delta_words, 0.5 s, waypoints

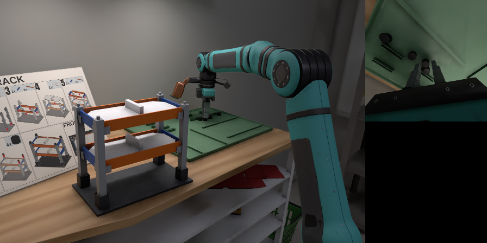R 115 413 1306, 0 100 0, 14 0 -99, 28. Camera 446, 1 33 95, 100 -4 0

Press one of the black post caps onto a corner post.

R down 14 away 1 tipaway 0 close 28
